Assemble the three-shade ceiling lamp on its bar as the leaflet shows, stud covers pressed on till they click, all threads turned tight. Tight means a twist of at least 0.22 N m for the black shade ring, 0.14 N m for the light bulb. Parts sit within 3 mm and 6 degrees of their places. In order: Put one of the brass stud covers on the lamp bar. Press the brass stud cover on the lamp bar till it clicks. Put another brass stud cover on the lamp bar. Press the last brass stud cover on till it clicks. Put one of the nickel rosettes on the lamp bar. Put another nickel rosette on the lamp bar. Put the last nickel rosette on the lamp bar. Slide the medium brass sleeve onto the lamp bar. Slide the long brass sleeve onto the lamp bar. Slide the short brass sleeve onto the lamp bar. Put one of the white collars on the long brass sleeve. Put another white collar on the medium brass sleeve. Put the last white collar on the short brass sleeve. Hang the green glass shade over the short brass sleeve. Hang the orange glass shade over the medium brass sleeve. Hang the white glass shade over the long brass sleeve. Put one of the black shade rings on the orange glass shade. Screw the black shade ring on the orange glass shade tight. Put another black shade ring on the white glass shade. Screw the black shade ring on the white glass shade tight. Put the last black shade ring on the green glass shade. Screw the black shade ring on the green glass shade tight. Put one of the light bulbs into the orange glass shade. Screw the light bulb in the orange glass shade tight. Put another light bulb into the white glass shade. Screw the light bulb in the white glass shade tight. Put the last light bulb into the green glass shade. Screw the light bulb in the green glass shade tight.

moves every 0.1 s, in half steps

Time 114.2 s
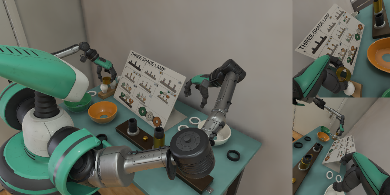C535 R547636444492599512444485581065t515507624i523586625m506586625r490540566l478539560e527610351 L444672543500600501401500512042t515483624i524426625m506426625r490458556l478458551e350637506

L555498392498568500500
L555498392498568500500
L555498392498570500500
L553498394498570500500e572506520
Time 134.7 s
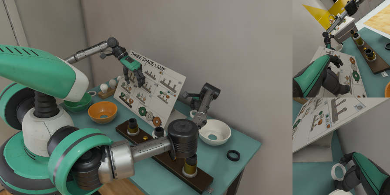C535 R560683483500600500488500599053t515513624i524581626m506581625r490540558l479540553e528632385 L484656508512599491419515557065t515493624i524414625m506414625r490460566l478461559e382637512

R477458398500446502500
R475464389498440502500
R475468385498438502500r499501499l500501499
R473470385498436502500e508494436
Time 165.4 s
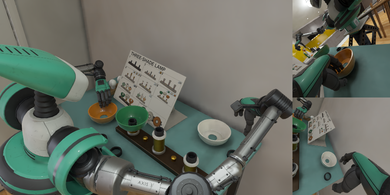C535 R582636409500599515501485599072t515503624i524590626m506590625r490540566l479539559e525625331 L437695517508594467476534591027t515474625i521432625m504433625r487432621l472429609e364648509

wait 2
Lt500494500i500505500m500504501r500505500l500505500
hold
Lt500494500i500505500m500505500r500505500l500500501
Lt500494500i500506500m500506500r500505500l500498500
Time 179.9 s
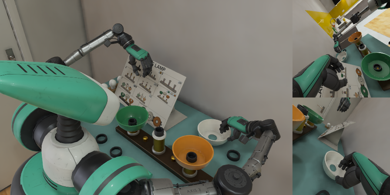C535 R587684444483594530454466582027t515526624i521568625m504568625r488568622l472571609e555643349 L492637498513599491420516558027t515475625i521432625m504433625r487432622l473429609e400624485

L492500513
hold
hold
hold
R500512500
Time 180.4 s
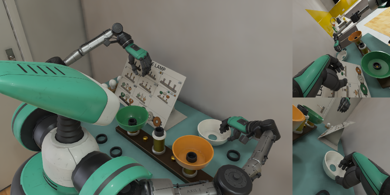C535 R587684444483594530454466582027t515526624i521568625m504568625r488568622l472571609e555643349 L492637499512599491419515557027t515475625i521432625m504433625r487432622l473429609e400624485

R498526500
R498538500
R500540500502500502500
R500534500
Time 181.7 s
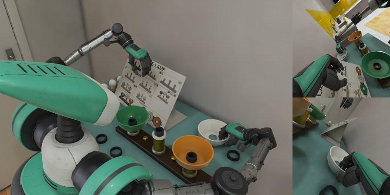C535 R586694444483594530454466582016t515531624i521563625m504561625r488562622l473568610e554648351 L492637499512599491419515557027t515475625i521432625m504433625r487432622l473429609e400624485

Rt500504500i500496500m500495500r500495500
Rt500504500i500495500m500495500r500495500
Rt500504500i500495500m500495500r500495500
Rt500504500i500495500m500495500r500500499
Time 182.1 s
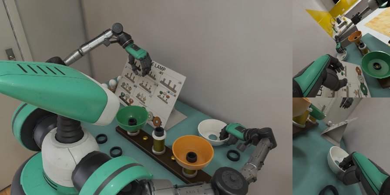C535 R586694444483594530454465582006t515536624i521557625m504555625r488558622l472570610e554648351 L492637499512599491419515557027t515475625i521432625m504433625r487432622l473429609e400624485

Rt500504500i500495500m500495500r500501499
Rt500499500i500495500
Rt501507498i500497499m500498499r500499500l500499500
Rt503524490i499490495m501494496r500497499
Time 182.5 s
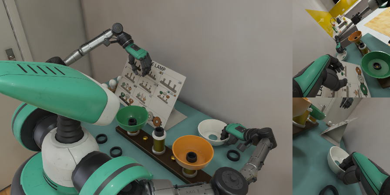C535 R586694444483594530454465582000t515537624i521552625m504552626r488559622l472569610e554648351 L492637499512599491419515557027t515475625i521432625m504433625r487432622l473429609e400624485

Rt505538480i498483491m501490494r500496498l500498499
Rt506540476i498480489m501488493r501494498l500497499
R500494498504500501500t505538477m501487493
R500488498511502502500
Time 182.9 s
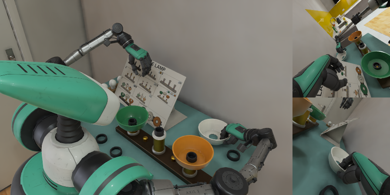C535 R586694444483594531453465581000t516541623i522552625m506552625r488557621l472567609e554648351 L492637499512599491419515557027t515475625i521432625m504433625r487432622l473429609e400624485

R501480496517502505500i497479489m499487493l500498500
R501472496521502507500m496487493
R499456496521500507500i497478488
R495442497519498505500t503536479i498476487m496486492l500499500
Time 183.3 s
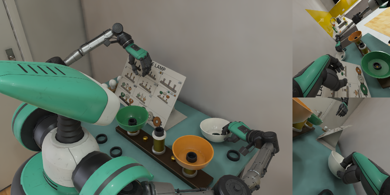C535 R586687444479588544456452576000t517542623i521554625m508552625r488556621l473565609e554650346 L492637499512599491419515557027t515475625i521432625m504433625r487432622l473429609e400624485

R483430495515492506500
R470428493509486505500
R456430489504476501500
R443438487502468500500
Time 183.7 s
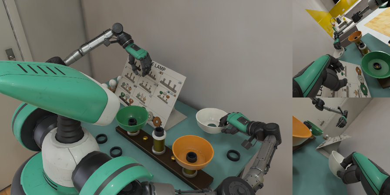C535 R579673442473585545448448567000t517542623i521554625m508552625r488556621l473565609e555647343 L492637499512599491419515557027t515475625i521432625m504433625r487432622l473429609e400624485

R433446487502462502500
R427450488500460502500
R425454486500460502500
R423454486500460502500t503535479m497485491r500496499l500499500
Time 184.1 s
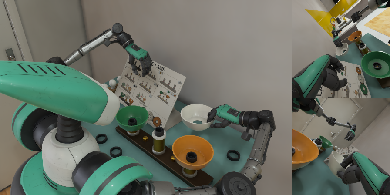C535 R564664439462585536432448551000t517542623i521554625m508552625r488556621l473565609e555644345 L492637499512599491419515557027t515475625i521432625m504433625r487432622l473429609e400624485

R425454486500458502500
R425454486502458502500
R423460486500458502500i498475486m500487492r500496498l500499500
R423464486500460502500
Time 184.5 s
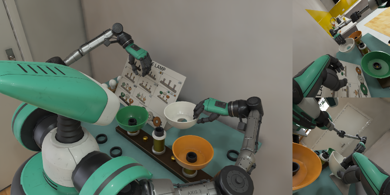C535 R549656436453585523420448529000t517542623i521554625m504551625r488555621l473563609e555642349 L492637499512599491419515557027t515475625i521432625m504433625r487432622l473429609e400624485

R423470486500460502500
R427480486500460502500
R433490489500464502500
R444496491500470502500
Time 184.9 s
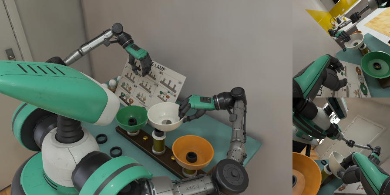C535 R534653434449585511415448507000t517542623i522554625m505551625r487555621l473563609e554642354 L492637499512599491419515557027t515475625i521432625m504433625r487432622l473429609e400624485

R458500493500478502500t502535480l500499500
R471502495500484502500
hold
hold
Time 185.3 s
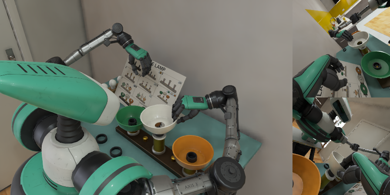C535 R529653433448585506415448499000t517542623i522554625m505551625r487555621l473563609e553643357 L492637499512599491419515557027t515475625i521432625m504433625r487432622l473429609e400624485

R500498498500500502500
hold
R500498498501500504500
R501502496501500508500
R501508492502500512500t501534480l501498500
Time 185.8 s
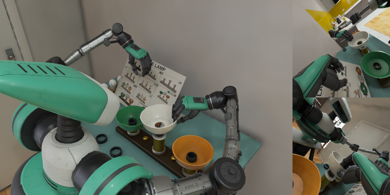C535 R529653432446584506416446499000t517542623i522554625m505551625r487555621l473563609e553644357 L492637499512599491419515557027t515475625i521432625m504433625r487432622l473429609e400624485

R500518490502500512500
R501522492502500510500
R499522496e503510491
R500520498
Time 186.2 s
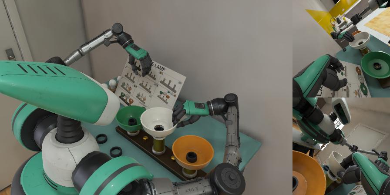C535 R529658431441580507419441499000t516541623i522554625m505551625r487555621l473562609e553647355 L492637499512599491419515557027t515475625i521432625m504433625r487432622l473429609e400624485

R500522500
R500524500500500502500
R498522498
R500516498
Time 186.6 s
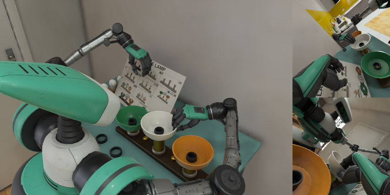C535 R529663431441580506419441499000t516541623i522554625m505551625r487555621l473562609e553649354 L492637499512599491419515557027t515475625i521432625m504433625r487432622l473429609e400624485

R500508498
hold
hold
R500498500t500534481
R500498500500500500500t499526487i498480491m500491495r501497499
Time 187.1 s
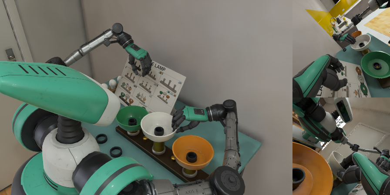C535 R529664431441580506419441499000t516541623i522554625m505551625r488555621l473562609e553650354 L492637499512599491419515557027t515475625i521432625m504433625r487432622l473429609e400624485

Rt499509496i499493497m500497498r500499500
Rt500499500i500501500m500501500r500501500l500501500
R500496500i501501500r500502500l500502500
R500496500t500499500i501501500m500502500r500502500l500503500
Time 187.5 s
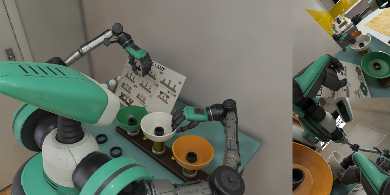C535 R529664431441580506419441499000t516539623i521557626m504553625r488556621l473563609e553650354 L492637499512599491419515557027t515475625i521432625m504433625r487432622l473429609e400624485

R500496500t500498500i500501500m500502500r500503500l500503500
Rt500495500i500505500m501507500r500506500l500506500
Rt499487500i500512499m500513500r500510500l500511500
Rt499488501i500510500m500512500r500510501l499509500
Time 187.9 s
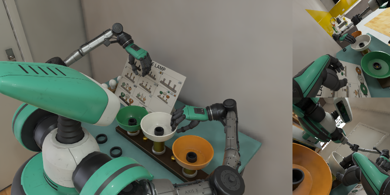C535 R529663431441580506419441499012t516534623i522562626m505560625r488562621l473570609e553650355 L492637499512599491419515557027t515475625i521432625m504433625r487432622l473429609e400624485

Rt499492501r500506501l499504500
Rl499499500
R500498498l500497500
R500492498l500496500
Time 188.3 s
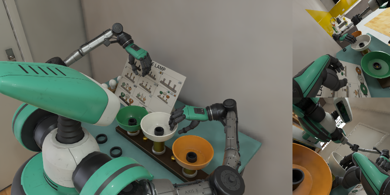C535 R529663431441580506420441499027t515525624i521568626m504567625r488568622l472572609e553650354 L492637499512599491419515557027t515475625i521432625m504433625r487432622l473429609e400624485

R502482500
R504468499
R506458499
R506452499e503474506
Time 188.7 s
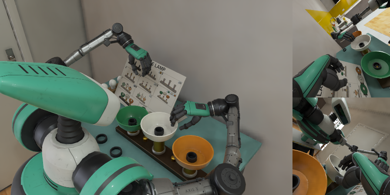C535 R530658431441580506419441499027t515525624i521568626m504568625r488568622l472570609e553648355 L492637499512599491419515557027t515475625i521432625m504433625r487432622l473429609e400624485

R506450499
R504458499
R502470500
R500484500
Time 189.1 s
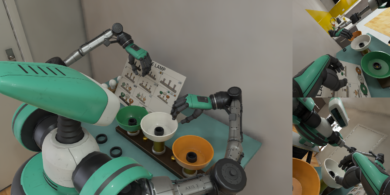C535 R531649431441580506419441499027t515525624i521568626m504568625r488568622l472570609e553644356 L492637499512599491419515557027t515475625i521432625m504433625r487432622l473429609e400624485

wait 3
Rt500496501i500505501m500503500r500499499
Rt500485502i501518502m500512502r501488493l501495499
Rt500472501i501526501m501525502r501476477l504480489
Rt500468498i502530497m502532500r502474457l507468468
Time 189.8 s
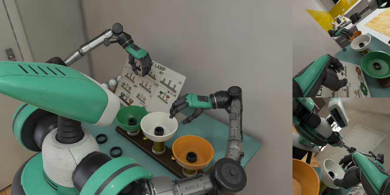C535 R531649431441580506420441499057t515511627i522585628m504580627r490555613l474562606e553643356 L492637499512599491419515557027t515475625i521432625m504433625r487432622l473429609e400624485

Rt500477496i501521496m502526498r500485454l506475459
Rm501515498r500497472l502490467
Rr501500492l500500481
Rr501500498l500501494
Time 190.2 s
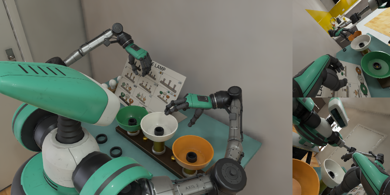C535 R531649431441580506420441499096t515489623i523606624m506606626r489540569l479538564e553643356 L492637499512599491419515557027t515475625i521432625m504433625r487432622l473429609e400624485

Rr501500498l501500498
Rl501500498
Rr500500498
R506502499500502498500t500511502i500490502m500495500r500501499l500501498
R518506499499510494500t500516502i500485502m500490500
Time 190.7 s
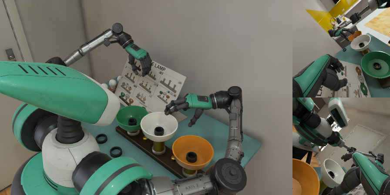C535 R531649431441581507419441499096t515490623i523604624m506605626r490540567l479539560e553643356 L492637499512599491419515557027t515475625i521432625m504433625r487432622l473429609e400624485

R540514497498520488500t500511501i500485501m500489500
R562526498495532481500t500505500i500496500m500489500
R583538496494540477500t500503500i500497500m500495500
R593548497491546473500m500495500e513488453
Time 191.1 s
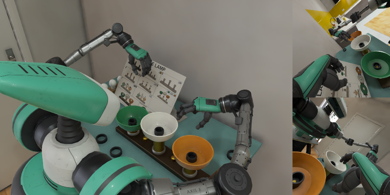C535 R543654431453587515415451518074t515502624i523591626m506592626r490540566l479539559e555642350 L492637499512599491419515557027t515475625i521432625m504433625r487432622l473429609e400624485

R597556498489548471500t500507500m500499500r500500499e511486456
R595560500485548472500t500501500i500501500m500499500
R593562501486548474500t500505500i500499500m500497500
R591564501484546476500t500498500i501500500m500499500
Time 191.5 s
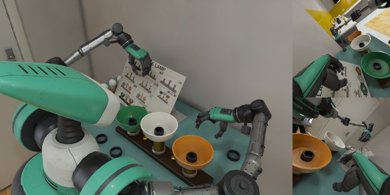C535 R563667431475595518419470550068t515507625i523590626m506590626r490540566l479539559e556641343 L492637499512599491419515557027t515475625i521432625m504433625r487432622l473429609e400624485

R591568501482546479500
R590572503481544481500
R586572504479542481500
R580570503479540483500
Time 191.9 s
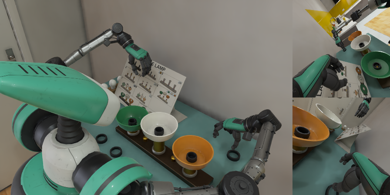C535 R583681430492599509436488576069t515505625i524589626m506589626r490540566l479539559e556642343 L492637499512599491419515557027t515475625i521432625m504433625r487432622l473429609e400624485

R565558503484534487500
R547544502488524492500
R527526504493514495500
hold
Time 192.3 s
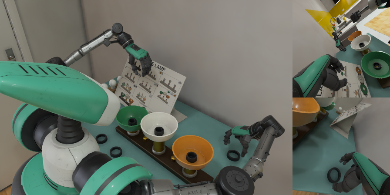C535 R594691430499600500450499587069t515505625i524589626m506589626r490540566l479539559e555643348 L492637499512599491419515557027t515475625i521432625m504433625r487432622l473429609e400624485

hold
hold
hold
hold
R500510498e500496498
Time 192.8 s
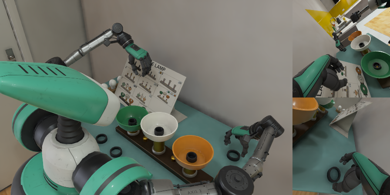C535 R594691430500600500451500587069t515505625i524589626m506589626r490540566l479539559e555643348 L492637499512599491419515557027t515475625i521432625m504433625r487432622l473429609e400624485

R502524498
R501534496
R499540496
R500532498
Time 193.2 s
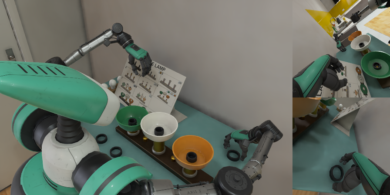C535 R594696430500600500451500587069t515505625i524589626m506589626r490540566l479539559e555644348 L492637499512599491419515557027t515475625i521432625m504433625r487432622l473429609e400624485

R500522500
hold
hold
hold
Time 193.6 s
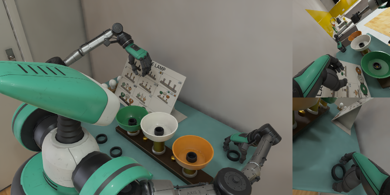C535 R594700430500600500451500587069t515505625i524589626m506589626r490540566l479539559e555646349 L492637499512599491419515557027t515475625i521432625m504433625r487432622l473429609e400624485

hold
Rt500504500i500497500m500495500
hold
Rt500504500m500495500
Rt500504500i500497500m500495500
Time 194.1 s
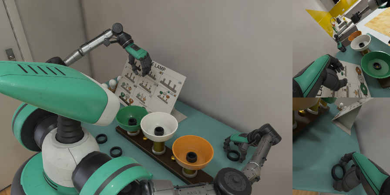C535 R594700430500600500451500587061t515509625i524586626m506584626r490540566l479539559e555646349 L492637499512599491419515557027t515475625i521432625m504433625r487432622l473429609e400624485

Rt500504500i500497500m500495500
Rt500504500i500497500m500495500
Rt500504500i500496500m500495500
Rt500504500i500496500m500495500
